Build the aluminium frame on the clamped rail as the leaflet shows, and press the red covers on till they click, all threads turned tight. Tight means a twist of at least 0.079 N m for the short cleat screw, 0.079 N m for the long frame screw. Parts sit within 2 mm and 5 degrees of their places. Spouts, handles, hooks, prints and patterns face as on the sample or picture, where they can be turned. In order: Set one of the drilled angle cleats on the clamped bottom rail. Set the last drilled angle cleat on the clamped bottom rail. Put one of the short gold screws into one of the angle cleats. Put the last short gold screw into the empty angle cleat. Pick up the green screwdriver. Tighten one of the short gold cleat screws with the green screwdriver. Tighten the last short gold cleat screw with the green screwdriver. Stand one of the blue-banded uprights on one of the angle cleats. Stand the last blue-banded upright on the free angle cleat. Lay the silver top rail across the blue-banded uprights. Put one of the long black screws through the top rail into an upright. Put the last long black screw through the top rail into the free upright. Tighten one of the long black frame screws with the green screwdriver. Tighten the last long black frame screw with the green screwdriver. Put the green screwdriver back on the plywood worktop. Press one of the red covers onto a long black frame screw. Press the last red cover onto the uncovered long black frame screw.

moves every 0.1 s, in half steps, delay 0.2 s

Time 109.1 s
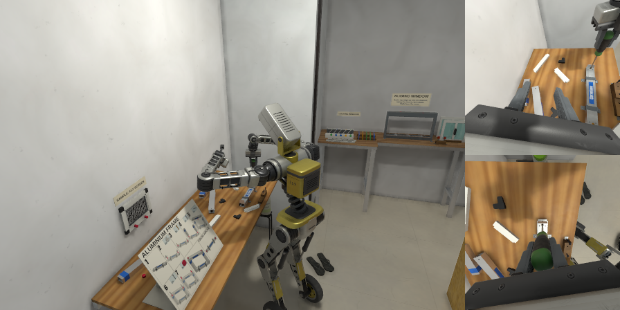C523 R527722716500600500594500467028e597681724 L468695675496562579588539473048e457665561

R498504499500602500500
R498504499500564500500
R500504500500524500500
R500504500
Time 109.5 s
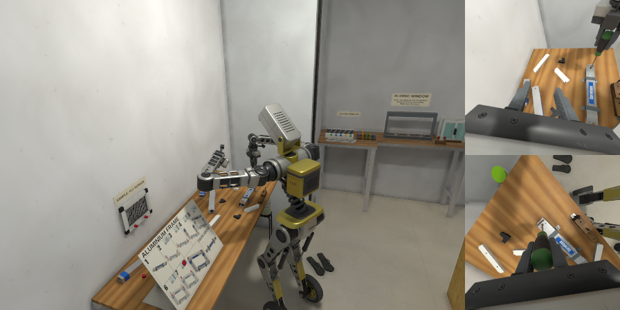C523 R527722716500600500547500412028e597682724 L468695675496562579588539474048e457665561

hold
R500502500
R500496500500498500500
R500490500500488500500
R500490500500450500500
